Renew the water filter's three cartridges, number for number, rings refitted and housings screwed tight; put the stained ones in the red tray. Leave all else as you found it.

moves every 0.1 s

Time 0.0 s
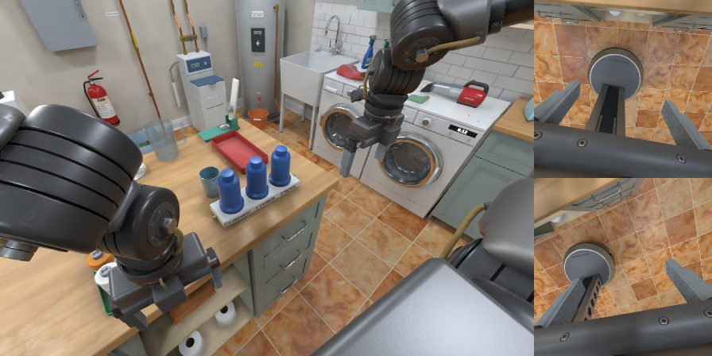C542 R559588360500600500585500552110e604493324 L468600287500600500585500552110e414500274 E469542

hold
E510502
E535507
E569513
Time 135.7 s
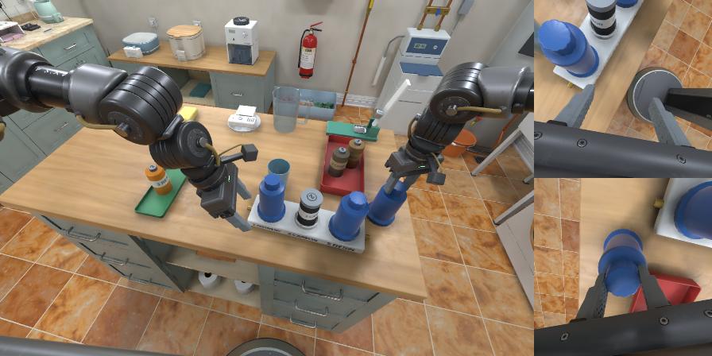C549 R591626352501600500402501482041e623530306 L491610323542591502505500400074e402533329 E505549

R500481500
R500462500
R499444499
R499432499
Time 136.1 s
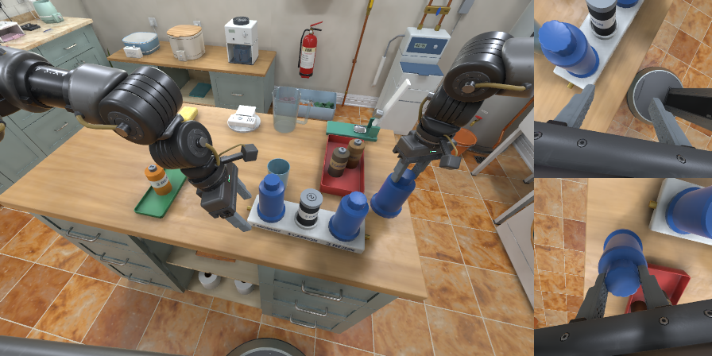C549 R591611352500600501402500482041e623523303 L491610323542591502505500400074e402533328 E505549

R498429499500499500500e491454485
R493429499500492500500e483449485
R484431498499481500500e476449486
R472442495499468500500e472458491
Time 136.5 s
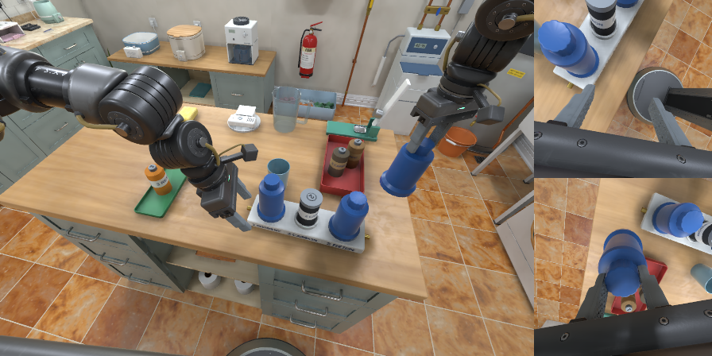C549 R587584351500600500406500467041e618505298 L491610323542591502505500400074e402533328 E505549

R461457494500455500500
R454474493500447499500
R452487493500444500500
R452495493500444500500
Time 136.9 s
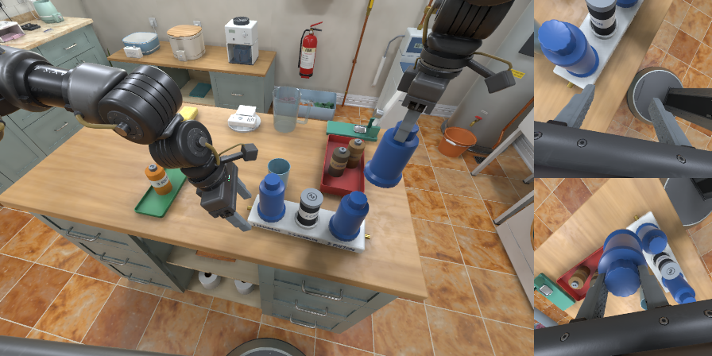C549 R570575348500600500448500414041e607495297 L491610323542591502505500400074e402533328 E505549

R453498492500443500500
R453498492500444500500
R453497492499444500500
R453497492499444500500
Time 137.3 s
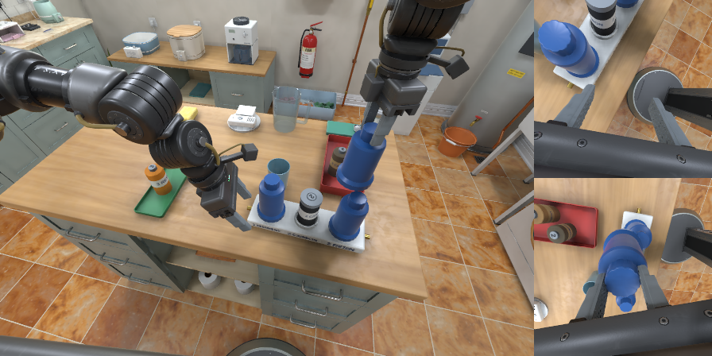C549 R552574345501600500520500402041e596491299 L491610323542591502505500400074e402533328 E505549

R453499492500444500500
R452504493500444500500
R454510493500445500500
R462517494500455500500
